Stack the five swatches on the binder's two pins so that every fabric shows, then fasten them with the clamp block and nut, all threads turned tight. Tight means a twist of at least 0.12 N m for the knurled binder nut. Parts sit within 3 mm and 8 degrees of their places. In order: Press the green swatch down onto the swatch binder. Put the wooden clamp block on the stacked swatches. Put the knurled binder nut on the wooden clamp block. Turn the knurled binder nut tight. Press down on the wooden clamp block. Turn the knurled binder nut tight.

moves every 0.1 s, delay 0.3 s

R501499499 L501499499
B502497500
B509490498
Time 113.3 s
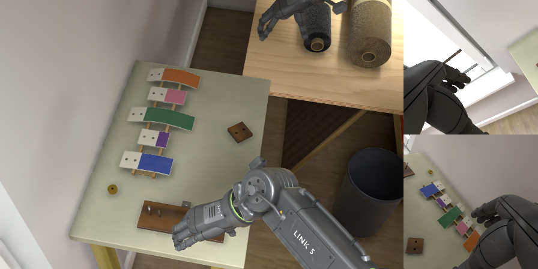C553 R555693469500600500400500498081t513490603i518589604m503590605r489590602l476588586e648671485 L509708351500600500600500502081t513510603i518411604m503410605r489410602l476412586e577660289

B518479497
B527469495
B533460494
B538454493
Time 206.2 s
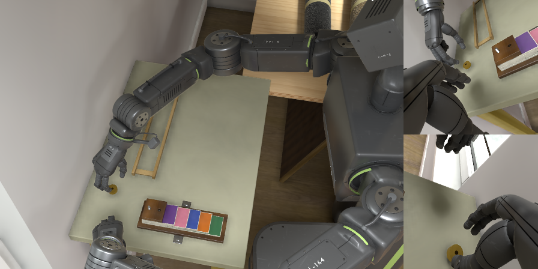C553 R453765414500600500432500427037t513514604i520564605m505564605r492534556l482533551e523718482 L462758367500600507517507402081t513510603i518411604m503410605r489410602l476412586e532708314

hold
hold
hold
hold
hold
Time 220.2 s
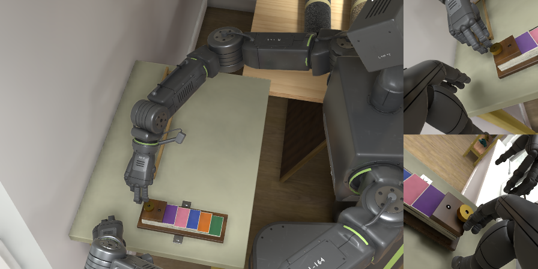C553 R474766408500600500473500404038t512513604i520561605m505566605r491534556l482533550e526721488 L462758367500600507517507402081t513510603i518411604m503410605r489410602l476412586e532708314

R510500500
R510500499i501506500
R510500499i501507500
R509500498
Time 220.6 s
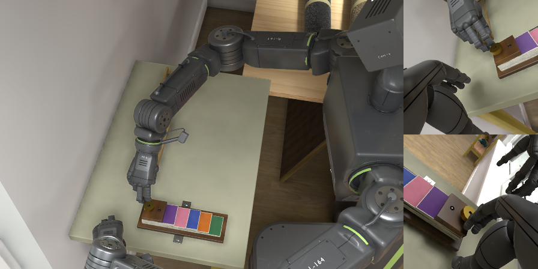C553 R476766408500600500473500404038t512513604i519563605m505566605r491534556l482533550e526721490 L462758367500600507517507402081t513510603i518411604m503410605r489410602l476412586e532708314

R509500497e500498501
R510500496e499497500
R510501496i501504501m501502501
R509501495
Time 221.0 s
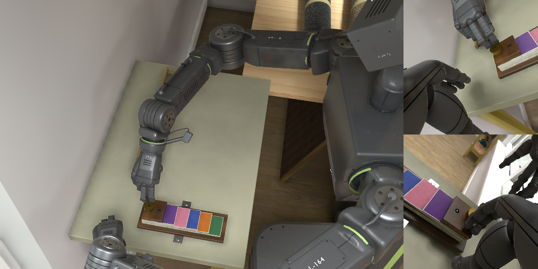C553 R479766408500600500472500404039t512513604i520566605m504564605r491534556l482533550e527721491 L462758367500600507517507402081t513510603i518411604m503410605r489410602l476412586e532708314

R509501495i500498500m502506501
R508501494i499496500m502508502
R507501494m502509502
R506501493i499498500m501510502
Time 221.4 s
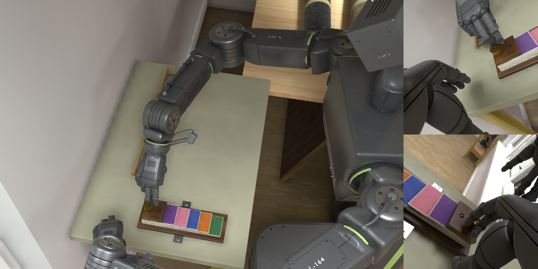C553 R481766407500600500472500404039t512513604i521570606m504560604r491534556l482533550e527720492 L462758367500600507517507402081t513510603i518411604m503410605r489410602l476412586e532708314

R504501494m501511502
R503501496m500512502
R501501498
Rm499510501
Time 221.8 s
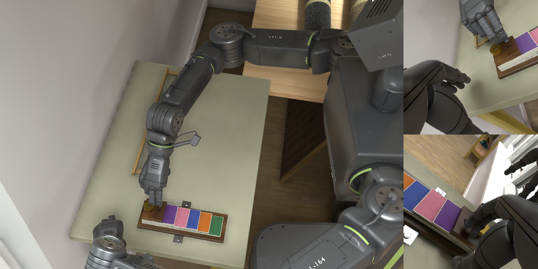C553 R483766405500600500473500404038t512513604i520566606m506561604r491534556l482533550e527720492 L462758367500600507517507402081t513510603i518411604m503410605r489410602l476412586e532708314

hold
hold
Rm498503500
R500498501m498501500
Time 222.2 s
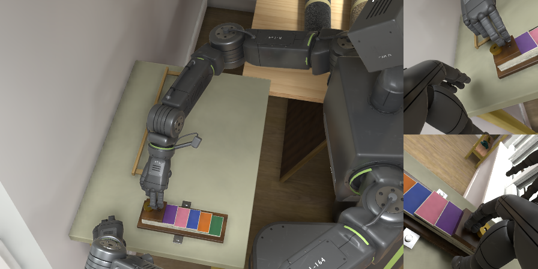C553 R484766405500600500473500404041t512513604i520566606m507569606r491534556l482533550e526721491 L462758367500600507517507402081t513510603i518411604m503410605r489410602l476412586e532708314

R502494501m498500500
R503489502m498498500
R504485503m499497500
R504484502m499496500
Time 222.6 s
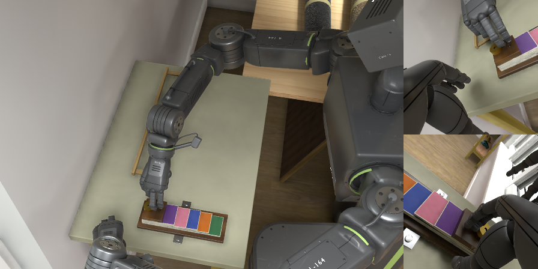C553 R484766405501600500473500404043t512513604i519566606m506571606r491534556l482533550e526721491 L462758367500600507517507402081t513510603i518411604m503410605r489410602l476412586e532708314

R499489498m500496500
R493494492m501497499
R485499485
R481501481
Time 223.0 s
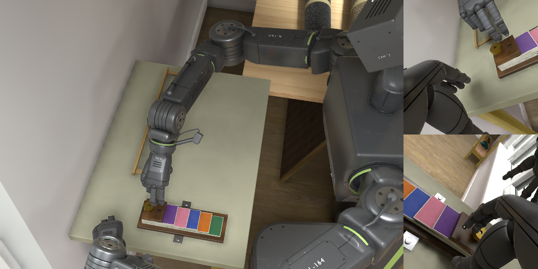C553 R485762405500600500473500404041t512513604i519566606m504568606r491534556l482533550e526719492 L462758367500600507517507402081t513510603i518411604m503410605r489410602l476412586e532708314

R481501481
R484501484
R490500490
hold
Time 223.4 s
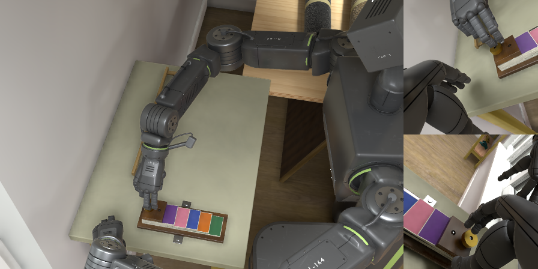C553 R480762400501600500473501404040t512513604i519566606m505566605r491534556l482533550e525719487 L462758367500600507517507402081t513510603i518411604m503410605r489410602l476412586e532708314

hold
hold
R501500501
R501504501
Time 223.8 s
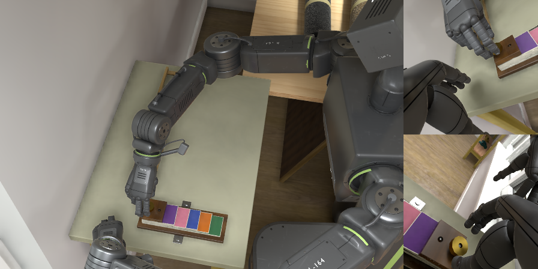C553 R476762397501600500473501404040t512513604i519566606m506566605r491534556l482533550e523719481 L462758367500600507517507402081t513510603i518411604m503410605r489410602l476412586e532708314

R501508501
R501511501
R501512501
hold
hold
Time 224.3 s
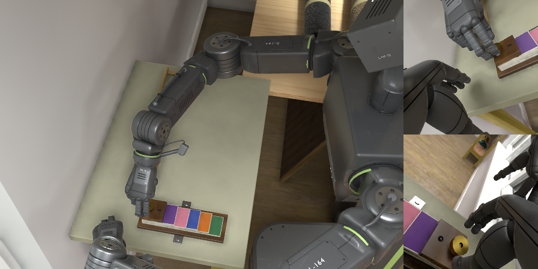C553 R476763397501600500473500404040t512513604i519566606m506566605r491534556l482533550e523719481 L462758367500600507517507402081t513510603i518411604m503410605r489410602l476412586e532708314

R502501501
Rt500502500i500497500m500498500
Rt500505500i500495500m500495500
Ri500494500
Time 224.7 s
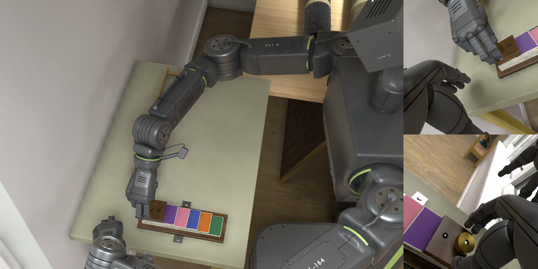C553 R476766397501600500473500404040t512513604i519566606m506566605r491534556l482533550e523721480 L462758367500600507517507402081t513510603i518411604m503410605r489410602l476412586e532708314

Rt500504500i500494500m500495500
Rt500503500i500494500m500495500
Rt500503500i500494500m500495500
Rt500504500i500494500m500495500
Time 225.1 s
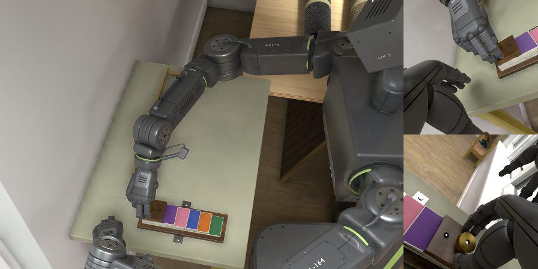C553 R476766397500600500473500404031t512517604i519561606m505561605r491534556l482533550e523721480 L462758367500600507517507402081t513510603i518411604m503410605r489410602l476412586e532708314

Ri500494500m500495500
Rt500504500i500499499m499500500
Ri500496498m500498499
Rt501514496i499491497m500494497r500500498l501500499
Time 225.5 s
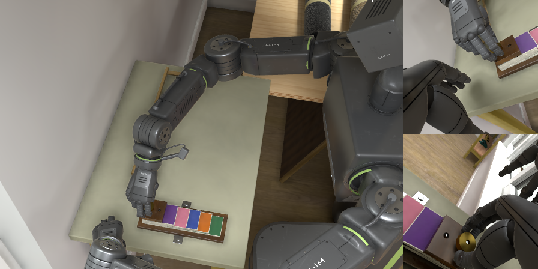C553 R476766397500600500473500404022t512521604i520555606m505556605r491534556l482533550e523721480 L462758367500600507517507402081t513510603i518411604m503410605r489410602l476412586e532708314

Rt502522492i498486496m500488495l501500498
Rt503525490i498485495m499487495r500500497
R501499501i497485495m499487495l501500498
Rt503524491r500500498l501500498
Ri497485495r500500498
Rr500500498l500500498
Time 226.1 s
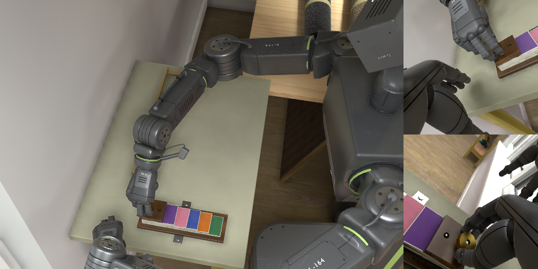C553 R476767397500600500473500404017t512524604i521553605m505554605r491534553l482533548e523721480 L462758367500600507517507402081t513510603i518411604m503410605r489410602l476412586e532708314

hold
Rt503525490r500500498l500500498
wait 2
R500499501r500501498l500501499
hold
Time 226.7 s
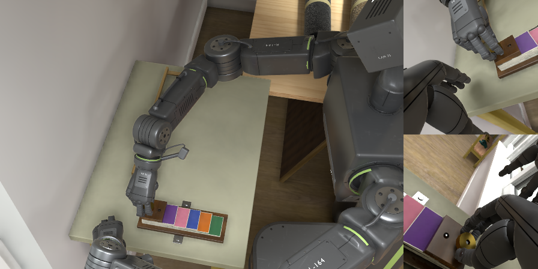C553 R476766397500600500473500404017t513524604i520553606m504554605r492533550l482533544e524721480 L462758367500600507517507402081t513510603i518411604m503410605r489410602l476412586e532708314

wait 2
R500499501499507501500
R500499501499515501500e500494506
R501499501499521501500
R501499501500524500500
R500499501500525500500
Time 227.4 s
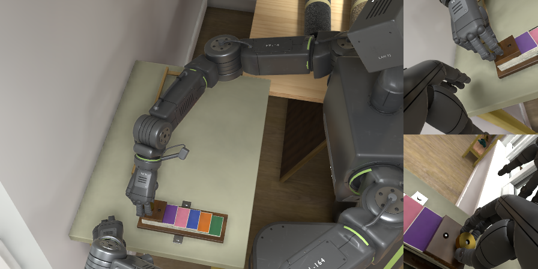C553 R476766397500600500470500405017t513523604i520553606m504553605r492534548l482534543e524721480 L462758367500600507517507402081t513510603i518411604m503410605r489410602l476412586e532708314

R500499501500525500500
R500499501500525500500
R501499501500524500500
R501499501500525500500t501525490m500489495r500501499l500501499
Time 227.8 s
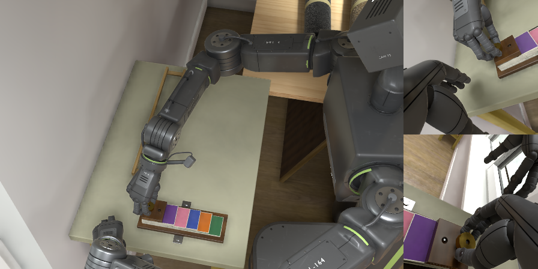C553 R476767397500600500446500416017t513524604i520553606m504553605r492534548l482534543e524719483 L462758367500600507517507402081t513510603i518411604m503410605r489410602l476412586e532708314

R501499501500525500500
R501499501500525501500
R501499501500524501500
R501499501500524500500e498500489
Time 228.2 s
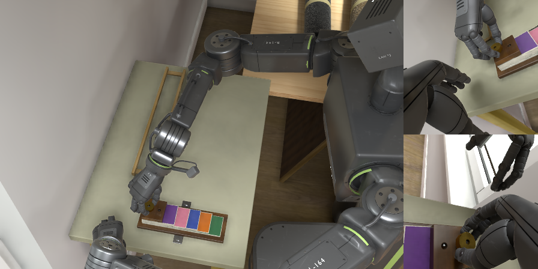C553 R476767397500600500426500433017t513524604i520553606m504553605r492535548l482534543e523719482 L462758367500600507517507402081t513510603i518411604m503410605r489410602l476412586e532708314

R500499502500524500500i497485494r499501500
R501499502500525500500e496493486
R501499502500525500500e495488484
R501499502500525500500e495484484
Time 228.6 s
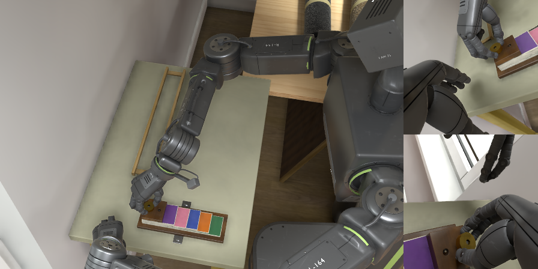C553 R476767397500600500410500456017t512524604i520553606m505554605r492535547l482535542e523720480 L462758367500600507517507402081t513510603i518411604m503410605r489410602l476412586e532708314

R501499502500524500500e495483482
R501499502500524500500e495482479
R501499501500524500500e496480479
R501499501500525500500e497482477
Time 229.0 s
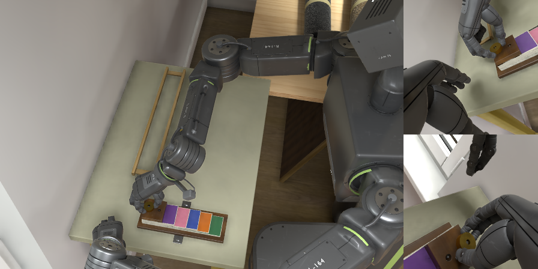C553 R476767397500600499402500482017t512524604i520553606m505554605r491536547l482535542e522717475 L462758367500600507517507402081t513510603i518411604m503410605r489410602l476412586e532708314

R501499501500525500500e497477473
R502499501501525500500e498471471
R502499501501524500500e500467469 Le498500502
R501499502500524500500e502468468
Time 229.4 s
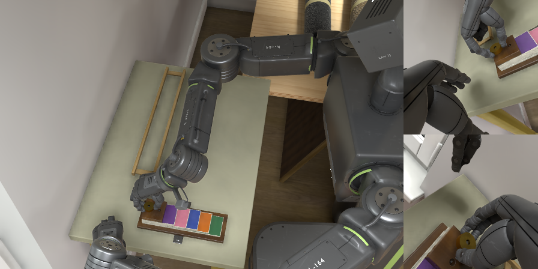C553 R476767397500600499400500509017t512524604i520553606m505554605r491536547l482535542e520711469 L462758367500600507517507402081t513510603i518411604m503410605r489410602l476412586e532708314

R501499502500524500500e504472467
R501498502500525500500e506476466
R502498502500524500500e507480467
R502498501500517500500
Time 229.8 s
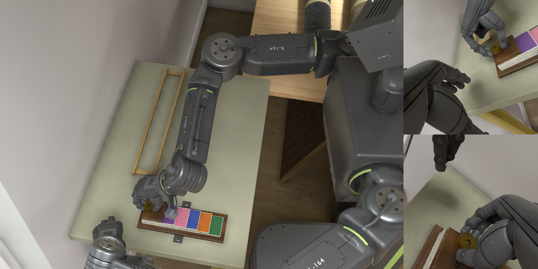C553 R476767397500600500407500536017t511524604i520553605m504554605r491536547l482535542e520701460 L462759367500600507517507402081t513510603i518411604m503410605r489410602l476412586e532707314

hold
hold
hold
hold
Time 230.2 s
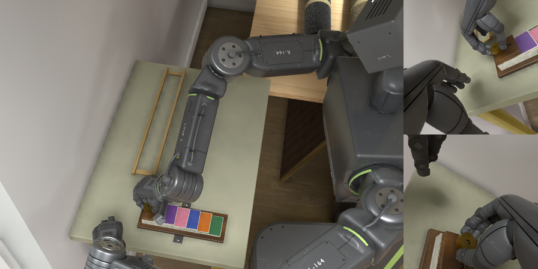C553 R476767397500600500418500557017t511524604i520553605m504554605r491536547l482535542e522694450 L462759367500600507517507402081t513510603i518411604m503410605r489410602l476412586e532707314

R502499501500500500500
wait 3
Rt503521492i498486495m500490496
Rt501509498i499494499m500496499
Rt500499500i500501500m500501500
Ri499501500m500501500
Rt500499500i499502500m500502500
Rt500498500m500502500
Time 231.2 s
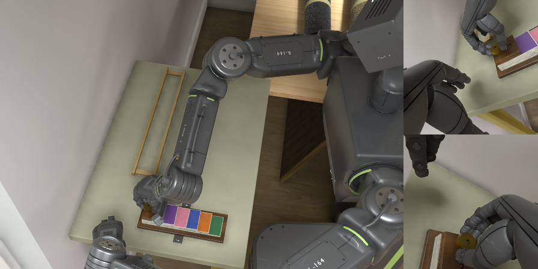C553 R476767397500600500419500558018t512523604i521553606m505554605r491536547l482535542e522693449 L462758367500600507517507402081t513510603i518411604m503410605r489410602l476412586e532707314

R501499501t500496500i500504500m500504500
Rt500494500i500509499m500507500r500499504l500499501
Rm500505500r500499503l500498504
Rt501497500i500504499m501503500r500498506l500499503
R501499501500499500500t501499500l501499505
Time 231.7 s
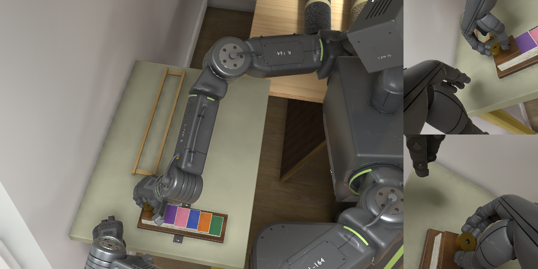C553 R476767397500600500419500558026t512519604i520557606m505559605r491536547l482535542e522693449 L462758367500600507517507402081t513510603i518411604m503410605r489410602l476412586e532707314

R501500501500484500500i500499500r500499504e496506515
R501499501500465500500l501500503e494508537
R501499502500449500500
R501499502499441500500l500500501
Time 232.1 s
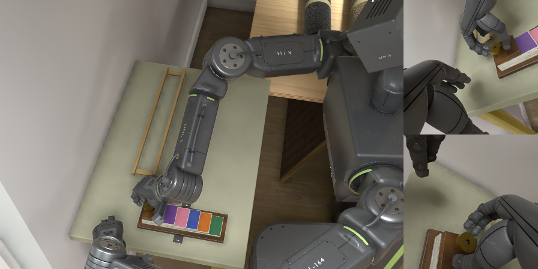C553 R476767397500600500418500558035t513516604i520563605m505563605r491534553l482533547e522694449 L462758367500600507517507402081t513510603i518411604m503410605r489410602l476412586e532707314

R502499501499438500500r500500501l500500501
R502499501499437500500e502497546
R502499501499437501500
R502499501499437500500
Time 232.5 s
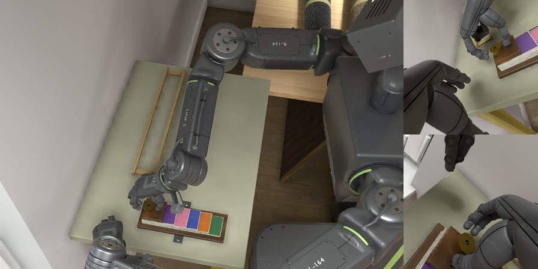C553 R476767397501600500400501508035t513516604i520563605m506563605r491533555l482533549e521695461 L462758367500600507517507402081t513510603i518411604m503410605r489410602l476412586e532707314

R501499502499438500500
R500498502499440501500
R499497501498453501500
R499498500498471501500
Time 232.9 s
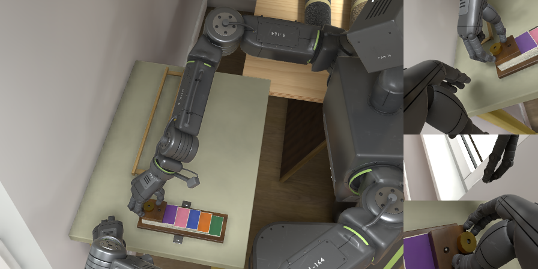C553 R477767397501600501418502442035t513516604i520563605m506563605r491533556l482533550e521694475 L462758367500600507517507402081t513510603i518411604m503410605r489410602l476412586e532707314

R500499500498487501500
Rm500499500
Rt500505500i500496500m500495500
hold
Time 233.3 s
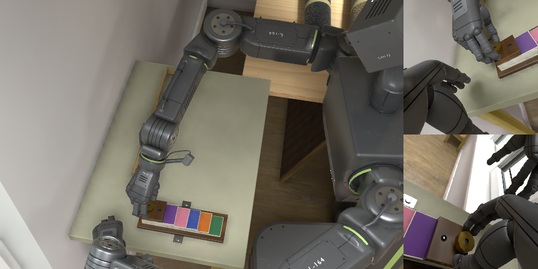C553 R476766397500600500455501411035t513516604i520563605m506563605r491533556l482533550e521700480 L462758367500600507517507402081t513510603i518411604m503410605r489410602l476412586e532707314

Ri500495500m500495500
Rt500504500i500496500m500495500
Rt500503500i500496500m500495500
Rt500504500i500496500m500495500
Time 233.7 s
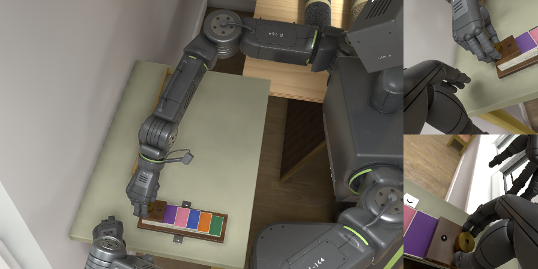C553 R476767397500600500457500410027t513519604i520560605m505558605r491533556l482533550e521701480 L462758367500600507517507402081t513510603i518411604m503410605r489410602l476412586e532707314

Rt500499500i500496500m500499500
Ri500497500
Rt501511498i499496499m499494498r500500499l500500499
Rt502521494i498491497m499489495r500500497l500500498
Rl501500498
Rt501519494i499491497m500489496l501501498
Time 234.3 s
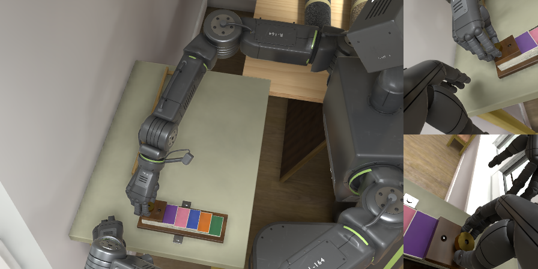C553 R476767397500600500457500410022t513520605i520555606m506555606r491533556l482533550e521701480 L462758367500600507517507402081t513510603i518411604m503410605r489410602l476412586e532707314

Rr500500498l501501498
Rt501519494i499490497r500500498
Rt501520493r500500498l500500498
hold
R502499501t501521493m500489495r500500498l500500498
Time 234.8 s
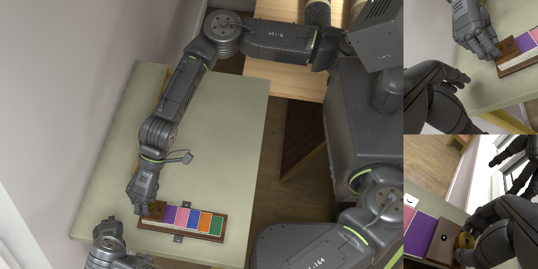C553 R476767397500600500457500410018t513523604i520553605m505553606r491534552l482534547e521701480 L462758367500600507517507402081t513510603i518411604m503410605r489410602l476412586e532707314

Rr500501498
R502499501500501500500t501522492i497489496m499488494r500501498l500501498
R502499501500508500500r500501498e500491497
R502499501500515500500t502523491
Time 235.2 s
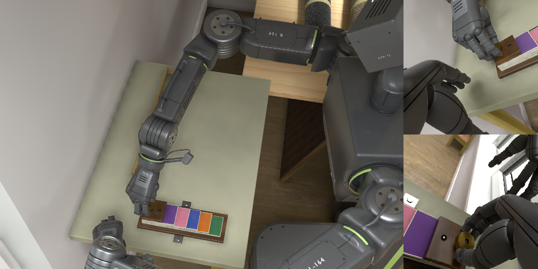C553 R476767397500600500457500410017t513523604i521553605m505553606r491533550l482534545e521701480 L462758367500600507517507402081t513510603i518411604m503410605r489410602l476412586e532707314

R501499501500521500500r500501499
R501499501500523500500i498488496m501488495r500501499
R501499501500524500500t503524491e500492494
R501499501500524500500m500487495r500501499
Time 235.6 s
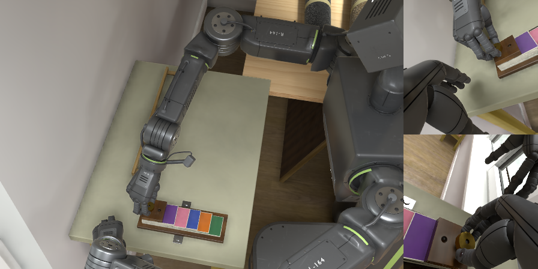C553 R476767397500600500448500414017t512524604i520554605m504553605r491534548l482535543e522698479 L462758367500600507517507402081t513510603i518411604m503410605r489410602l476412586e532707314

R501499501500524500500t503525491i498487496m500486494
R502499501499524500500t503525490i498487495
R501498500499525500500
R502499500499525500500
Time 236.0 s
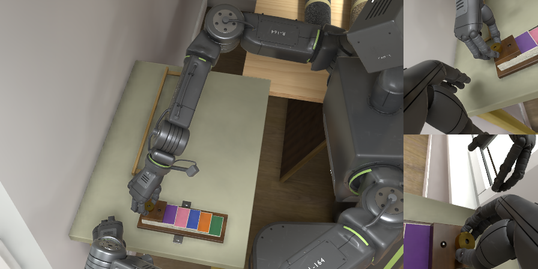C553 R476767397500600500428500431017t512523604i520554605m505553606r492536547l482535543e522694477 L462758367500600507517507402081t513510603i518411604m503410605r489410602l476412586e532707314

R502499500500524500500
R502499501500524500500
R502499501500524500500e498499483
R502499501500524500500
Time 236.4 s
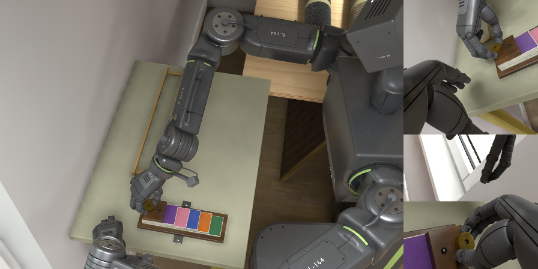C553 R476767397500600500412500453017t511523604i521553605m506553606r492536547l482535543e521694475 L462758367500600507517507402081t513510603i518411604m503410605r489410602l476412586e532707314

R502498500500524500500
R502499500500524500500t505526490i497488496m498486493
R502499500500524500500
R502499500500524500500
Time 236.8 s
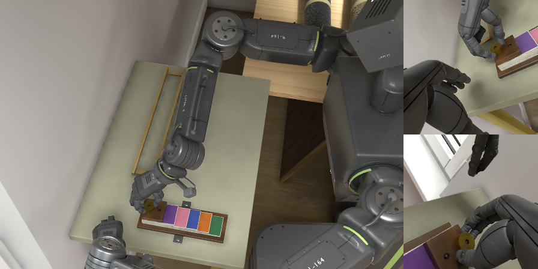C553 R476767397500600500403500478017t511523604i521553605m506553606r492536547l482535543e521694471 L462758367500600507517507402081t513510603i518411604m503410605r489410602l476412586e532707314

R501499501500524500500
R501499501500524500500e500503479
R501498501500524500500
R501498500500524500500
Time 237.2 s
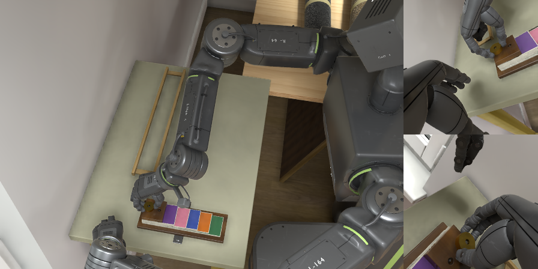C553 R476767397500600500400500504017t512523604i520553605m505553605r492536547l482535543e520695466 L462758367500600507517507402081t513510603i518411604m503410605r489410602l476412586e532707314

R501499500500524500500
R501499500500524500500e502502475
R502499500500524499500e505492473
R502499500500522500500e506488471
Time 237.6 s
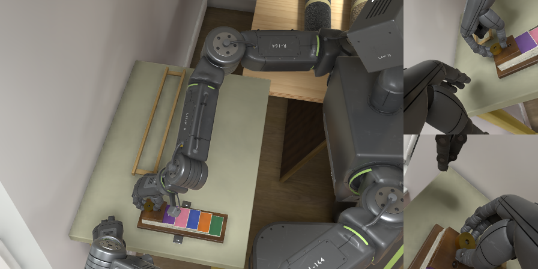C553 R476767397500600500405500530017t512523604i520553605m505553605r492536547l482535543e521696459 L462758367500600507517507402081t513510603i518411604m503410605r489410602l476412586e532707314

R501498500500516500500
hold
R501498501t506526490
hold
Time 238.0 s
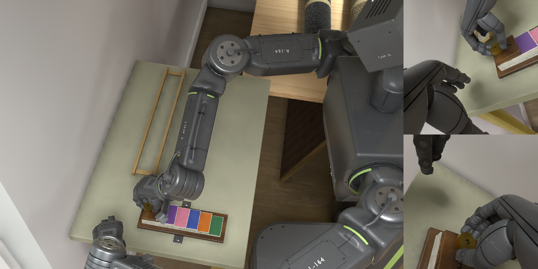C553 R476767397500600500416500554017t512524604i520553605m505553605r492536547l482535543e522695452 L462758367500600507517507402081t513510603i518411604m503410605r489410602l476412586e532707314

hold
Rt504519494i498491497m500490496
Rt501506499i499497499m500497499
Rt499499500i500501500m500501500
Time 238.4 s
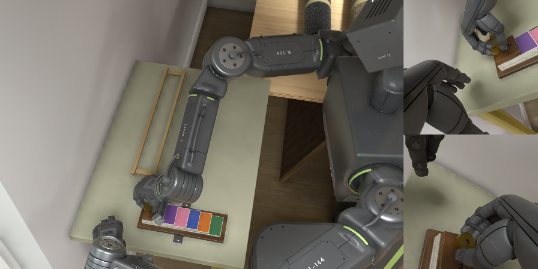C553 R476767397500600500419500558017t513524604i520553605m505553605r492536547l482535543e522694449 L462758367500600507517507402081t513510603i518411604m503410605r489410602l476412586e532707314

R501499500t499499500i500501500m500501500
Rt500499500i500502500m500502500
Rt500498500i500502500m500502500
Rt501494499i500506499m500506499r500500501l500500501
Rt501494500i500507500m501508499r500500503
Rt501496500m501506499r500499503l500498504
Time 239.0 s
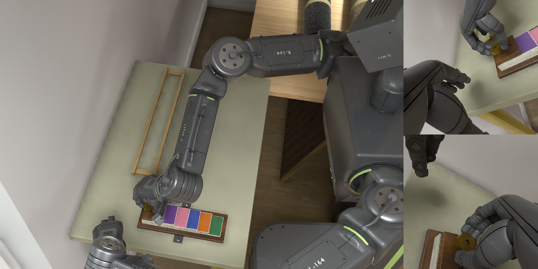C553 R476766397500600500419500558022t512521605i520555605m504555606r492536547l482535543e522694449 L462758367500600507517507402081t513510603i518411604m503410605r489410602l476412586e532707314

Rr500498506l500499503
R501499501500496500500l501498503
R502499501500479500500m500499500r500500503l501499502e496504522
R501499501500460500500r500500502l501499502e494506540
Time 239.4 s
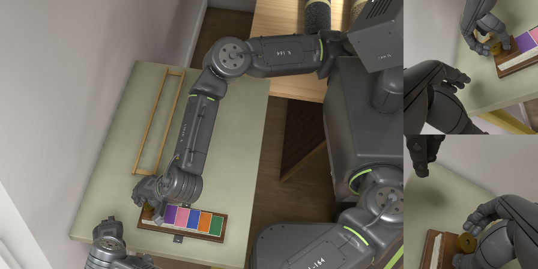C553 R476767397500600500418500558033t512516604i520561605m505562605r492536549l482535544e522694449 L462758367500600507517507402081t513510603i518411604m503410605r489410602l476412586e532707314

R501499502500446500500r500500502
R501499502500440500500t500501500l500500501
R502499502500438500500l500500501e500499549
R502499501499437500500
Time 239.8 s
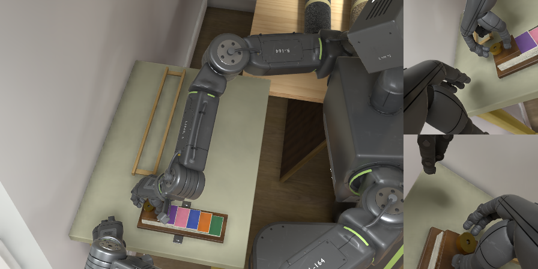C553 R476767397500600500410500543035t513515604i520563605m505563605r492534554l482532548e521694454 L462758367500600507517507402081t513510603i518411604m503410605r489410602l476412586e532707314

R502499501499436500500e503498537
R502499501499437500500l500501501
R500499502499439500500
R499498501498443501500
